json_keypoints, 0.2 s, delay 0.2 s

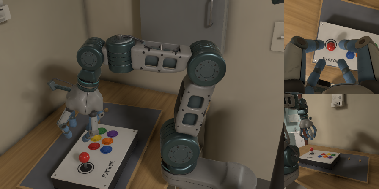R 507 102 221, 26 7 -96, -42 -89 -18, 50, tips 0 -35 158, 35 0 158, 0 34 157, -34 0 157. Base. Camera -5 758 821, 36 -78 -51, -92 -40 -4
{"arm": {"points": [475.7, 93.7, 336.8, 522.0, 132.6, 227.5, 492.9, 70.6, 215.2], "thumb": [0.0, -34.7, 157.6], "index": [34.8, 0.0, 157.8], "middle": [0.0, 33.9, 157.4], "ring": [-34.1, 0.0, 157.2]}, "base": [0.0, 0.0, 0.000]}

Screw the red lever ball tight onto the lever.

{"done": true}
